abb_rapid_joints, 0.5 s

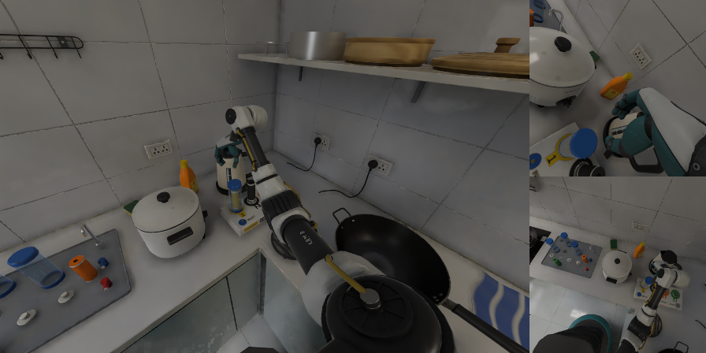R joints 59 30 73 41 -98 -27, 612 -420 1075, 2 -1 -100, 92 40 2, 38, tips 15 20 124, 24 73 125, 6 74 125, -10 40 66, -22 40 59. Torso joints 347. Base. Head -45 34. Camera 73 -72 1465, 56 -58 -58, -71 -71 2
MoveAbsJ [59.0,30.2,73.2,41.4,-98.0,-26.6], vmax, fine, tool0;
g_MoveTo 38.3;
Set_thumb [14.8,20.2,124.2];
Set_index [24.0,73.3,125.3];
Set_middle [6.4,73.7,125.3];
Set_ring [-10.1,40.0,66.2];
Set_little [-21.7,39.5,59.5];
Set_torso [347.3];
Set_base [0.0,0.0,0.0];
Set_head [-45.1,33.9];

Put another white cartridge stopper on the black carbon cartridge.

MoveAbsJ [58.7,30.6,73.5,41.8,-98.0,-26.5], vmax, fine, tool0;
g_MoveTo 38.1;
Set_thumb [14.9,20.7,124.2];
Set_index [23.9,72.6,125.2];
Set_middle [6.3,73.8,125.3];
Set_ring [-10.2,40.0,65.7];
Set_little [-21.5,39.5,59.6];
Set_base [-6.7,71.1,14.8];
Set_head [-45.0,33.9];
